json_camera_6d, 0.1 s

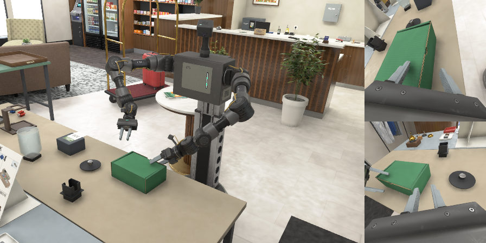R -324 91 1666, -8 78 -62, -100 -7 4, 29. L -134 215 1558, -83 46 33, 47 24 85, 75. Base. Camera 904, 5 -91 -40
{"right": {"position": [-0.324, 0.091, 1.666], "rotation": [0.014, -0.624, -0.781, -0.997, -0.069, 0.038], "gripper": 0.029}, "left": {"position": [-0.134, 0.215, 1.558], "rotation": [-0.309, -0.857, 0.413, 0.471, 0.240, 0.849], "gripper": 0.075}, "base": [0.000, 0.000, 0.000]}

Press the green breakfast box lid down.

{"right": {"position": [-0.324, 0.092, 1.666], "rotation": [0.013, -0.624, -0.781, -0.997, -0.069, 0.038], "gripper": 0.029}, "left": {"position": [-0.134, 0.217, 1.559], "rotation": [-0.314, -0.856, 0.411, 0.474, 0.234, 0.849], "gripper": 0.074}, "base": [0.000, 0.000, 0.000]}
